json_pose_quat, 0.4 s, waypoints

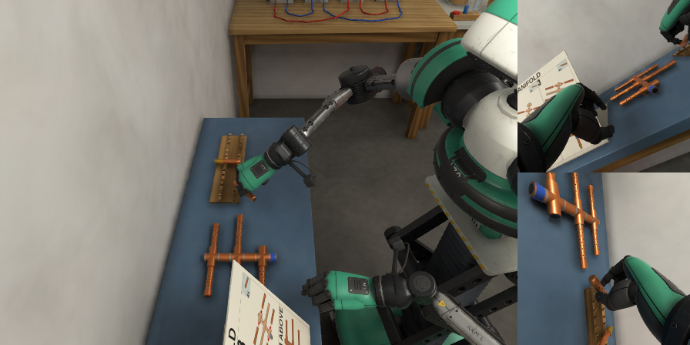R 525 -246 77, 25 -44 -86, 86 51 -1, 3, tips 15 34 125, 16 60 126, 7 45 63, -10 42 56, -22 41 51. L 414 94 76, 51 -21 -83, -82 15 -54, 20, tips 15 -22 124, 15 -71 126, 6 -43 74, -10 -40 66, -22 -39 60. Base. Camera 570 479 837, -8 -72 -69, -99 15 -3
{"right": {"position": [0.525, -0.246, 0.077], "rotation": [0.225, 0.476, 0.839, -0.136], "gripper": 0.003, "thumb": [0.015, 0.034, 0.125], "index": [0.016, 0.060, 0.126], "middle": [0.007, 0.045, 0.063], "ring": [-0.010, 0.042, 0.056], "little": [-0.022, 0.041, 0.051]}, "left": {"position": [0.414, 0.094, 0.076], "rotation": [0.139, -0.599, 0.747, -0.253], "gripper": 0.020, "thumb": [0.015, -0.022, 0.124], "index": [0.015, -0.071, 0.126], "middle": [0.006, -0.043, 0.074], "ring": [-0.010, -0.040, 0.066], "little": [-0.022, -0.039, 0.060]}, "base": [0.000, 0.000, 0.000]}

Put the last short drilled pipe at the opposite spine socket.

{"right": {"position": [0.504, -0.166, 0.057], "rotation": [0.193, 0.674, 0.687, -0.191], "gripper": 0.000, "thumb": [0.017, 0.049, 0.120], "index": [0.018, 0.045, 0.121], "middle": [0.007, 0.045, 0.062], "ring": [-0.010, 0.042, 0.057], "little": [-0.021, 0.041, 0.052]}, "left": {"index": [0.016, -0.071, 0.125], "middle": [0.006, -0.043, 0.075], "ring": [-0.010, -0.040, 0.065], "little": [-0.021, -0.038, 0.060]}}
